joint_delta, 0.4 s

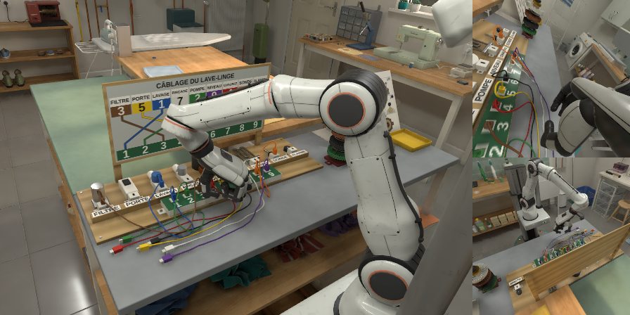R joints -26 20 97 -56 109 114, 521 123 92, 6 4 -100, -45 -89 -6, 13, tips 24 42 155, 25 91 157, 9 62 105, -14 57 94, -31 55 84. Torso joints 401. Base. Camera -167 578 727, 70 -50 -51, -55 -83 6

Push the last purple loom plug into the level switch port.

R480578394670604673501t500500499i500500500m500500500r500501499l500500500 B500500500
